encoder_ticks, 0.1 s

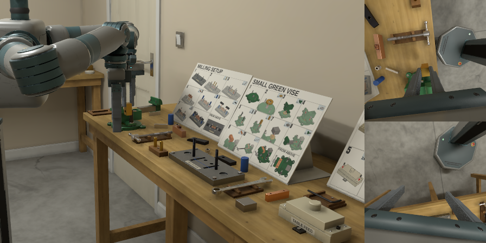R joints 93 77 -78 140 -78 99 -117, 375 -371 188, 0 0 -100, 0 100 0, 128. L joints 94 37 -92 132 -87 88 25, 436 130 132, 0 0 -100, -94 -34 0, 23. Torso joints 709. Base. Camera 343 -1667 535, 17 95 -26, 98 -17 2
3105,2929,1165,3637,1161,3178,719,128,3123,2468,1002,3554,1058,3049,2338,23,709,0,0,2048

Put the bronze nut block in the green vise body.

3107,2928,1166,3637,1164,3180,721,128,3175,2534,1039,3540,1136,3084,2260,0,708,0,0,2048
